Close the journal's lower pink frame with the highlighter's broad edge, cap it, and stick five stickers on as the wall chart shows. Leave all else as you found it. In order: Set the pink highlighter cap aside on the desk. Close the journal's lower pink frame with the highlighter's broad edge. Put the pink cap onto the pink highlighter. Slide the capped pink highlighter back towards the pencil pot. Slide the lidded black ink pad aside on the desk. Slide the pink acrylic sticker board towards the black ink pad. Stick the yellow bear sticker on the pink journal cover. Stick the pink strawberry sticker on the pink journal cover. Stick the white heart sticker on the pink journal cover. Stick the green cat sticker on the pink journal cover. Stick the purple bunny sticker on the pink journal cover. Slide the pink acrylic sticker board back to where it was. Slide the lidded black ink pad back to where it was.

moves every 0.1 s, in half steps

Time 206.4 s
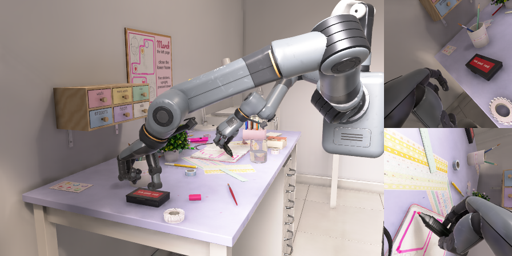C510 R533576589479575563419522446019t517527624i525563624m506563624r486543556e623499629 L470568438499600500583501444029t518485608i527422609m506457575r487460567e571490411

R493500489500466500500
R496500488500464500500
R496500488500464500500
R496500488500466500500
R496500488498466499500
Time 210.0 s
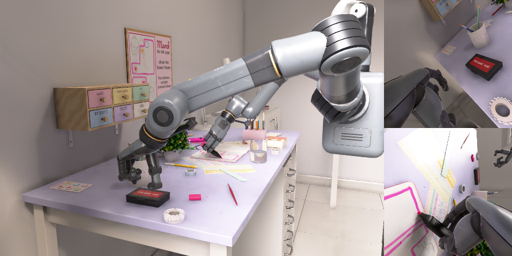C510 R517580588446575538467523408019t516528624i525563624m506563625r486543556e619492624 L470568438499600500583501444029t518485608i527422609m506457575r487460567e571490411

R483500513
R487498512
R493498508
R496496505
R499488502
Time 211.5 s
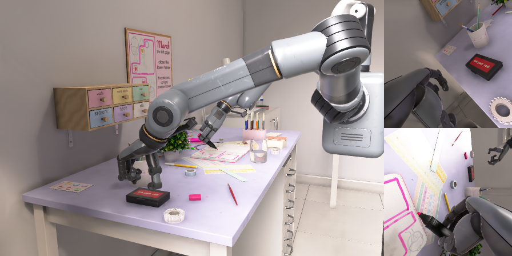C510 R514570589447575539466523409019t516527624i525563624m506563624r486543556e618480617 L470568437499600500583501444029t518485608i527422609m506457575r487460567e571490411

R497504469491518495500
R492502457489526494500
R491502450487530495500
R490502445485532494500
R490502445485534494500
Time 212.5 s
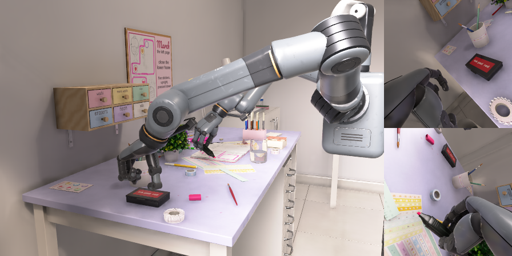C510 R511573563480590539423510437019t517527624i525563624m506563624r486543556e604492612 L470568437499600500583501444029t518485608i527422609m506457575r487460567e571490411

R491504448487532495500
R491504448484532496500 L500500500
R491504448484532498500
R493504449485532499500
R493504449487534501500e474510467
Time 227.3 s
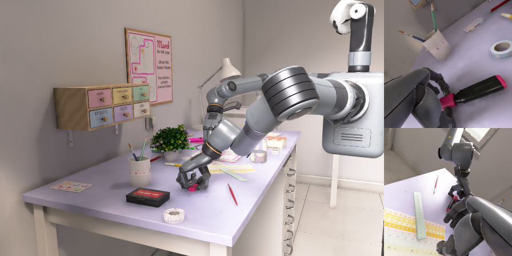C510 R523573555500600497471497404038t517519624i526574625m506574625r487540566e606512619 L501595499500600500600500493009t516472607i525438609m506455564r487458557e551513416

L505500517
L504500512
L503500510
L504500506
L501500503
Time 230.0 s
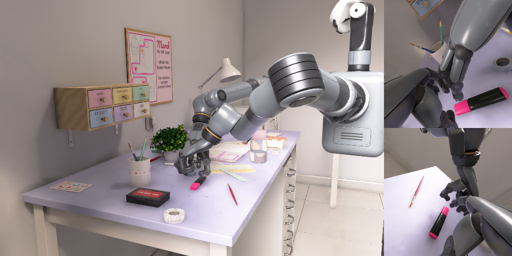C510 R507579524500600498468498405096t517474615i531619615m506621616r481621612e587515595 L500582498500600500600500490021t517480607i526428609m506456570r487458561e555505414

R467512434501502503500t500498499i500501499m500500501 L464472423500512500500m500500504r500501504
R476506455t500498499i500501500m500499500 L461472415500514500500m500500503r500501504
R487504476t500494497i500503498m500501499 L467480426500512500500
Rt500498499i500501499 L475486446500508500500
R498500499m500501500 L484492469500506500500
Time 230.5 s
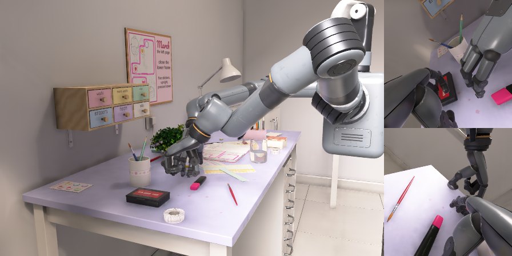C510 R502581513499600498467498406096t517473615i531619615m506621616r481621612e583518583 L491576479500600501598500479021t517479608i526428609m506457575r487460567e570490411

Le506500496
R500500500
hold
hold
hold
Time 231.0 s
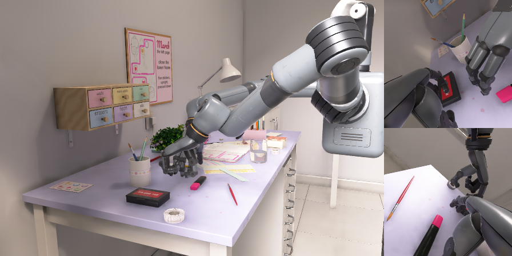C510 R502581514499600498467498406096t517473615i531620614m506621616r481621612e583518583 L490576477500600500598500478021t517479608i526428609m506457575r487460567e570490411

R504508500
R510518497i500501499r500499501
R515530495i500500501
R517538495
R514536497i500499501
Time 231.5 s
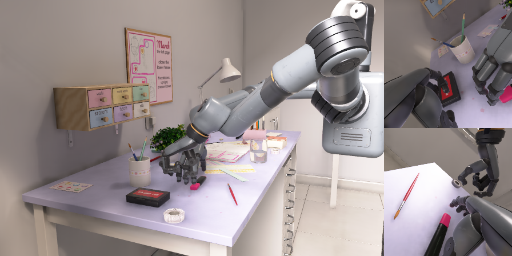C510 R505588512499600498467498406096t517473615i531620615m506621616r481620613e583521584 L490576477500600500598500478021t517479608i526428609m506457575r487460567e570490411

R507530498
R504522500
R503514499e501498498
hold
R500500500
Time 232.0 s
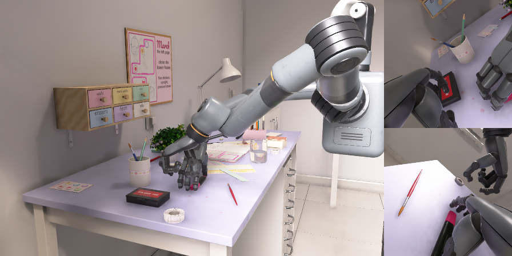C510 R506592512499600498467498406096t517473615i531619615m506621616r481620613e583522584 L490576477500600501598500478021t517479608i526428609m506457575r487460567e570490411

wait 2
Rt500503501i500497502m500497502r500497502
Rt500506502i499495504m500495504r501495504
Rm500495503
Rt500508503i500495502m500497501
Rt500502500i500496502m500498501r500497502
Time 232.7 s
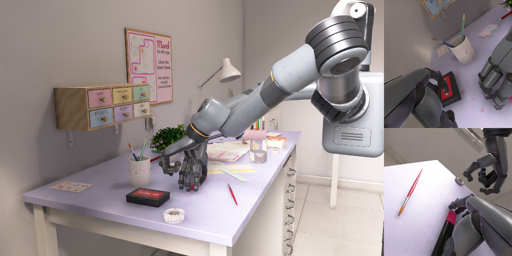C510 R506592512499600498467498406096t517479617i530614619m506616619r481615617e583522584 L490576477500600500598500478021t517479608i526428609m506457575r487460567e570490411

Rt500501501m500499500r500496502
Rt500511504i500492503m500496501
Rt500526506i499484505m500492502
Rt500533506i499481505m500490503r500495502
Rt501527505i499482505m500493502
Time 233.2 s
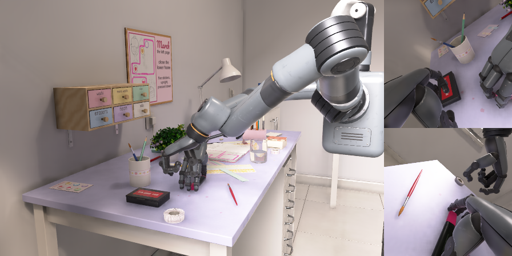C510 R506592512499600498467498406096t516487620i529609621m506612621r482611619e583522584 L491576477500600500598500478021t517479608i526428609m506457575r487460567e570490411

Rt502524504i499484504r500496502
Rt502519504i499486504
Rt502515503i499489503m500495501
Rt502512503i499491503m500497501
Rt501495499i500502499m500501501r500505498
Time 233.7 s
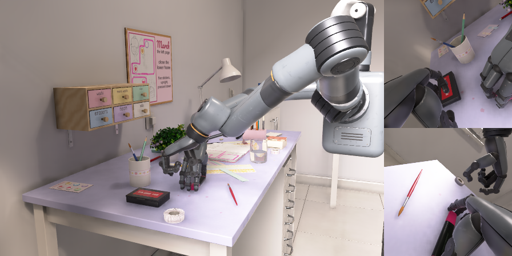C510 R505592512499600499467498406096t516487621i529609621m506611621r482607621e583522584 L490576477500600500598500478021t517479608i526428609m506457575r487460567e570490411

hold
Rt501495498
Rm500500501r500501499
Rt500504501r500498500
Rt500512504i500496501m500498500
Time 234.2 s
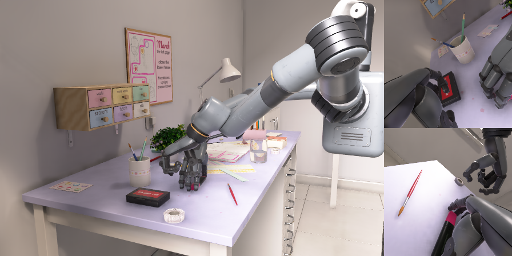C510 R505592512499600498467497406096t517482619i530611621m506612622r482611619e583522585 L491576477500600500598500478021t517479608i526428609m506457575r487460567e570490411

Rt500519506i500492503m500495501r500499501
Rt500523505i499489504m500493501r500497502
Rt500523504i499489503m500493501
Rt501520504
Rt501516503i500491502
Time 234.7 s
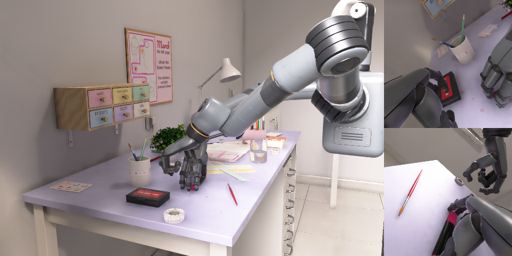C510 R506592512499600499467498406096t516488621i529608621m506612622r482607621e583522584 L491576477500600500598500478021t517479608i526428609m506457575r487460567e570490411

Rt501515503i500493502
Rt501514503
Rt500507502i500497501m500497501 Lt500501500i500499500
Rt500501500i500499500m500501500
Rt500499499i500501499m500501499r500501500
Rt500498499i500501499m500501499r500502499
Rt500498499i500502499m500502499r500503498
Rt500497499i500502499m500503498r500504498
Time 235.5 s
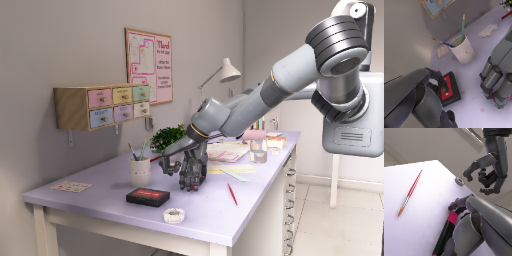C510 R506592512499600499467498406096t516485620i530611620m506614621r482609620e583522584 L490576477500600500598500478022t517480608i526427609m506457575r487460567e570490411

Rt500488495i501509494m500507495r499508495
Rt501485493i501508495r499509494
Rt501487493i501505497r499508494
Rt501497498
R500490500t500501500i500501500
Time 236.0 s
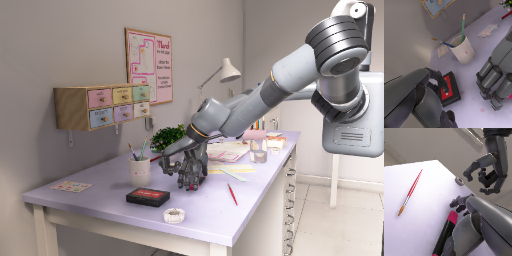C510 R506592512499600498467498406096t517470613i531619615m506621616r481620612e583522584 L490576477500600500598500478022t517480608i526427609m506457575r487460567e570490411

R500472500t500502502
R500460500 L504502506500498500500
R500456500t500499499 L512504519500496500500
R502466505498504499500 L522510540500494500500
R508478514498506499500 L529516560498490499500
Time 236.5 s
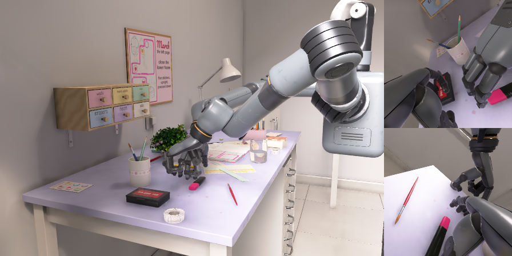C510 R506583513499600497465497406096t517472615i531620615m506621616r481620612e584518587 L494578483500600500598500482022t517480608i526427609m506457575r487460567e568492411

R515484529500512500500 L536522571498490499500
R523484547500520500500e523456553 L537524573500490500500
R531480560501526498500 L533524561500490500500
R537478569501530498500 L522520540499492502500
R540478572501532498500 L511514521
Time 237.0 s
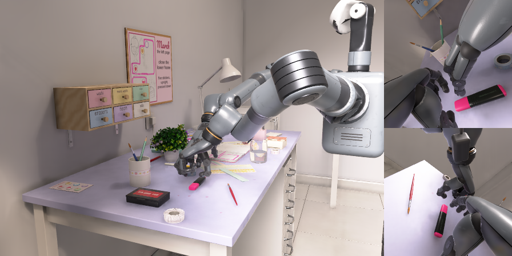C510 R513577528499600498445498416096t517472614i531620615m506621616r481620612e591506601 L501584499500600500600500491022t517480608i526427609m506457575r487460567e554505414

R539476574501532498500e554432550 L505508508
R539476574501532498500e556430540
R539478574501532498500
R539478574501532498500
R539478574501534498500
